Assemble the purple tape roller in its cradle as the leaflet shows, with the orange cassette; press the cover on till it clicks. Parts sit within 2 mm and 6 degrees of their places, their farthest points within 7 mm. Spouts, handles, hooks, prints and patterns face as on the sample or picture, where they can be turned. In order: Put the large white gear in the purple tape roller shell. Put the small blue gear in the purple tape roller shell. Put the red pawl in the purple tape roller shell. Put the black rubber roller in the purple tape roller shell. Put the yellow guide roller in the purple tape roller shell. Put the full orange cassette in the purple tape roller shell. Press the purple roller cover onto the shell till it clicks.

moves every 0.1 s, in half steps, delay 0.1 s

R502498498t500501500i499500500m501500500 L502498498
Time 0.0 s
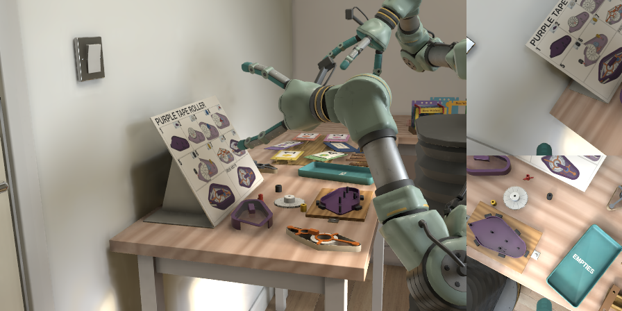C513 R572528605438578495527527593142t500418647i571541647m429541647e638521658 L512536502439514578579521558142t500582647i571459647m429459647e570582418

Rt500509500i492496500m508496500 L500504492498500498500
Rt500512500i490494500m510494500 L496514483493500494500
Rt500511500i491494500m509494500 L489530467485502486500
Rt500508499i491495499m509495499 L482544449476504477500
Rt500506500i497498500m503498500 L479556436466506466500
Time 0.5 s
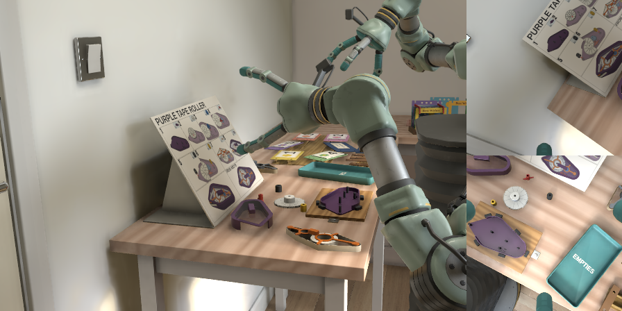C513 R572529605438578495527527592125t500429647i561535647m439535647e638521658 L511539500440519578580521557142t500582647i571459647m429459647e571581415

Rt500505500i497498500m503498500 L474564429459506461500
Rt500498501i495497501m505497501 L474564429460506459500e484416443
Rt500507501i482490500m518490500 L476560431463506461500e484428460
Rt500501500i499500500m501500500 L481548445471504471500
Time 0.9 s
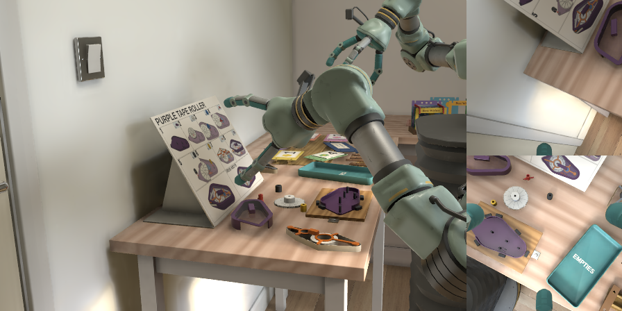C513 R572528605438578495527527593114t500435647i556532647m444532647e638521658 L507551488450547572585514550142t500582647i571459647m429459647e570567402

Rt500511500i489494500m511494500 L486536458479502481500
Rt500498499i509505499m491505499 L493522474488502489500
hold
hold
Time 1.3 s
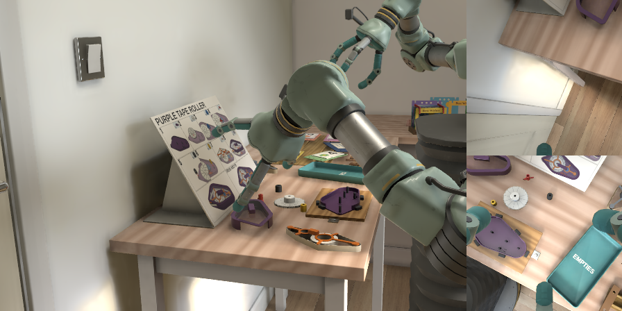C513 R572529605438579495527527593095t500441647i547527648m453527648e638521658 L504559480459563566588509546142t500582647i571459647m429459647e568560398

hold
hold
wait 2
R504496499 L504496501
R504494499
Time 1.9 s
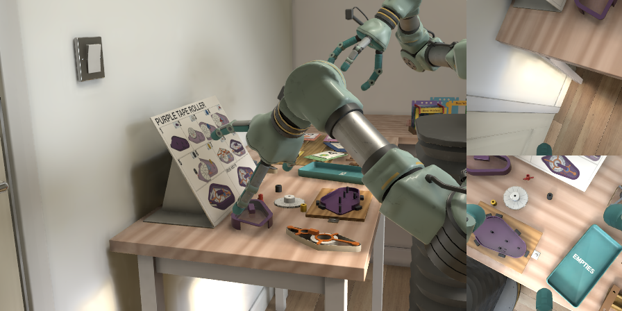C513 R572528605438579495527527593111t500436647i555532646m445532646e638521658 L504559479460564565588508546142t500582647i571459647m429459647e568559398

hold
hold
hold
B500499501
B498494508
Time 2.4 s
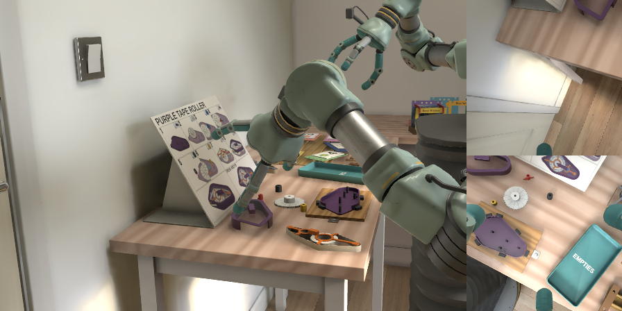C513 R572528605438579495527527593111t500436647i555532646m445532646e638521658 L504559480460564565588508546142t500582647i571459647m429459647e568559398

B496486520
B494476534
B492466547
B490458557
